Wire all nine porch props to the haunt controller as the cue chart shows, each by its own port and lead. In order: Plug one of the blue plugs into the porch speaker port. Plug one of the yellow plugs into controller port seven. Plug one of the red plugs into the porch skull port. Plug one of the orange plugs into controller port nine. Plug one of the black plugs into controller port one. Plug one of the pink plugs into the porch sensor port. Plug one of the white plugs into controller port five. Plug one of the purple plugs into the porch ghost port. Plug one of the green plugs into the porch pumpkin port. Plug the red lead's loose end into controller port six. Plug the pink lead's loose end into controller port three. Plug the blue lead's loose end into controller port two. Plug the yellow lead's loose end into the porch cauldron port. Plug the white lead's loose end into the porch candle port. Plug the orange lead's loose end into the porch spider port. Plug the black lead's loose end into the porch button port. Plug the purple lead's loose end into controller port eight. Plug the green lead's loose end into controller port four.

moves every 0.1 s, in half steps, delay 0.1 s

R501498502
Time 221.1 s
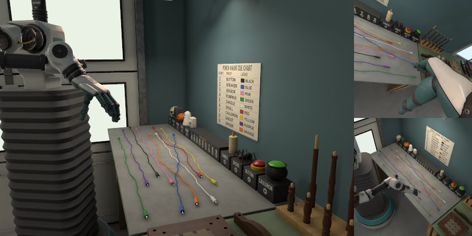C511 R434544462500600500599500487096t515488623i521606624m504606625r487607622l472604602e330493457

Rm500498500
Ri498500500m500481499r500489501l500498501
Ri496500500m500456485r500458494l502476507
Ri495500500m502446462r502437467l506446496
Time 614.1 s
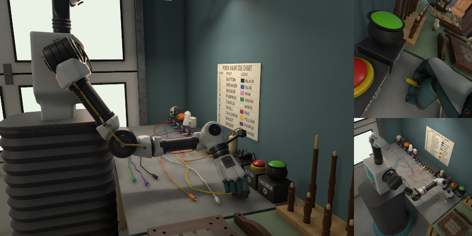C511 R548609453524597506525500403010t517529607i518564608m507543574r490540566l479539559e450567470

Ri500501500
hold
hold
Rt500505500i500495500
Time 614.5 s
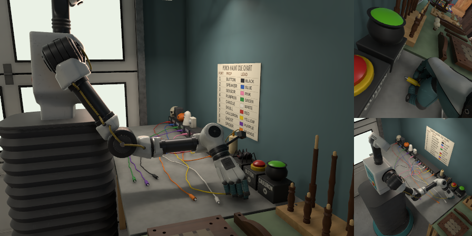C511 R548610453524597506525500403009t517529606i518564608m507543574r490540566l479539559e450567470

hold
Ri501495500
Ri500495500
hold
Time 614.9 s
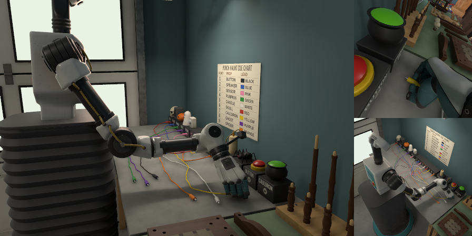C511 R548611453524597506525500403003t517533606i518560608m507543574r490540566l479539559e450567470

Rt500497500i500499500
Rt501502498i501497498m500500499r500500499l500500499
Rt501507497i501493496m500500497r500500497l500500497
Rt501510496i502491495m500500497
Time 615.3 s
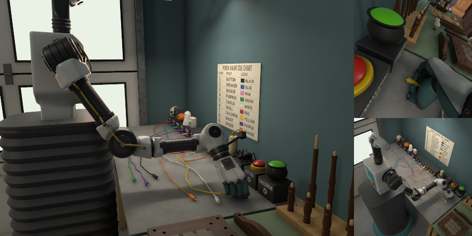C511 R548611453524597506525500403002t517533605i519558607m507543573r490540566l479539559e450567470

Rm500500497r500500497l501500497
R496492500t501510496i502491496m500500497r500500497
R496482500m500500497l501501498
R497472495503500501500t501508497i500492497m500500497r499500497l500500498
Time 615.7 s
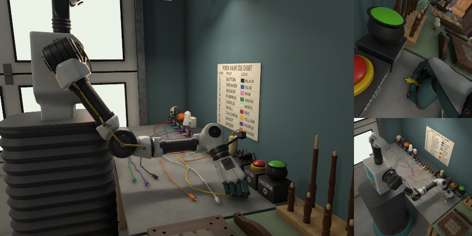C511 R548610453524597506525500403000t518535605i520556607m507543569r491540561l479539555e450567470

R498468489505500501500t501505498i499495498m500500497l500500498
R498472473514498503500t501504498i500496498m500500497r500501497l500500498
R497482455522494506500i501496498m500500497l500501498
R495490445526494508500m500501498
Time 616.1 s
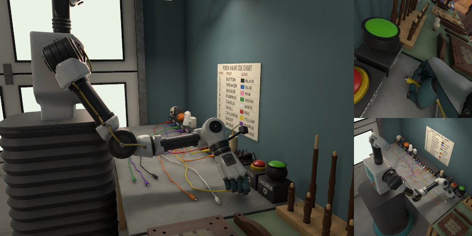C511 R548606450522597512525506403000t518535606i519556608m507543565r490540558l479540552e450566467

R496496451523494507500r499501499l500501499
R498498469516496504500
hold
Rm500501499r500502499l500501500
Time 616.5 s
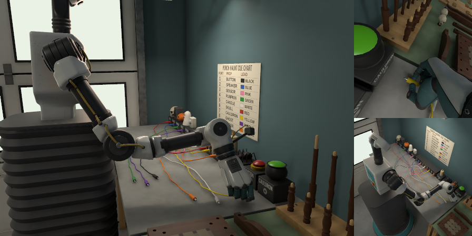C511 R548606442517595526528521406000t518535606i519557608m507544563r490541557l478541551e451565455

hold
hold
hold
R515496505500498500500
R532496511501496497500
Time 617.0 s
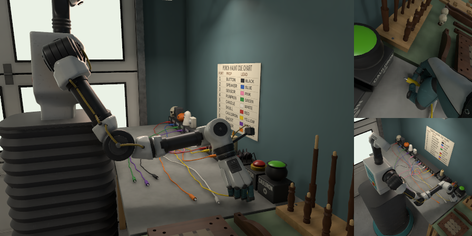C511 R548606442517595526528521406001t518535606i519557608m507545562r490543556l478542551e451565454

R543496517
R540498516501496497500
R531496512
R519496508
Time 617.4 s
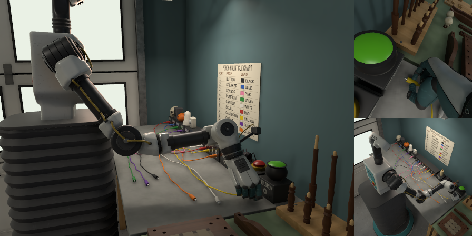C511 R555606445518595527531521407001t518535606i519557608m507545562r490543556l478542551e457561458

R513496506
R512496504499500498500
R512496504
R509496504
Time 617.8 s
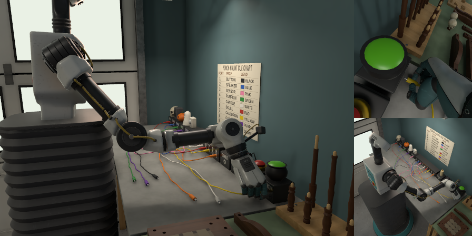C511 R559606446518594528531521407001t518535606i519557608m507545562r490543556l478542551e460559460

R507496503
R507494503
Rt501505498i501494497
Rt501506497i501493496
